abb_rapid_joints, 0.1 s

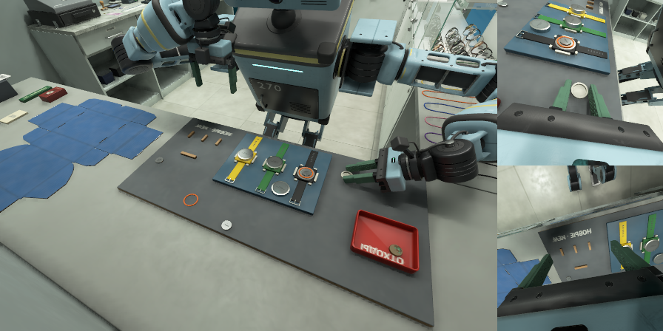R joints 128 31 -57 125 -63 115 -78, 341 -129 180, 0 0 -100, 0 100 0, 110. L joints 115 90 -93 117 -37 61 -82, 391 298 27, 2 -84 -54, -100 -2 0, 33. Torso joints 326. Base. Camera 869 262 493, -61 -35 -71, -45 89 -5
T_ROB_R: MoveAbsJ [128.4,30.9,-57.1,125.5,-63.1,115.2,-77.8], vmax, fine, tool0;
T_ROB_R: g_MoveTo 110.0;
T_ROB_L: MoveAbsJ [114.6,90.4,-92.8,117.3,-37.4,61.0,-82.2], vmax, fine, tool0;
T_ROB_L: g_MoveTo 32.7;
Set_torso [325.8];
Set_base [0.0,0.0,0.0];

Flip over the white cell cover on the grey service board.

T_ROB_L: MoveAbsJ [114.6,90.3,-92.8,117.2,-37.2,61.0,-82.5], vmax, fine, tool0;
T_ROB_L: g_MoveTo 29.7;
Set_base [-0.2,-0.2,0.0];
